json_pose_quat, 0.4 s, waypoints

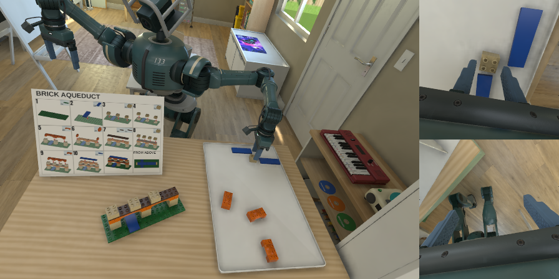R 359 -211 1074, 0 0 -100, 0 -100 0, 110. L 143 586 847, 1 0 -100, -91 -40 0, 42. Base. Camera 923 599 1526, -72 -22 -66, -42 89 17
{"right": {"position": [0.359, -0.211, 1.074], "rotation": [0.000, -1.000, 0.000, 0.000], "gripper": 0.110}, "left": {"position": [0.143, 0.586, 0.847], "rotation": [0.000, -0.838, 0.546, -0.003], "gripper": 0.042}, "base": [0.000, 0.000, 0.000]}

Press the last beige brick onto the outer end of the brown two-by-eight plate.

{"left": {"position": [0.143, 0.585, 0.823], "gripper": 0.002}}
